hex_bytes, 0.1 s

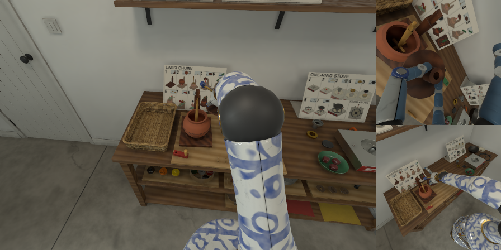R 146 509 667, 9 70 71, 89 -37 26, 89, tips 0 -25 146, 92 53 132, -23 14 148. Base. Camera 825, 0 71 70, 100 0 0

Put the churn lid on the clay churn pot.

8D17C17E78008008007A4800800800800800800800800800800800800
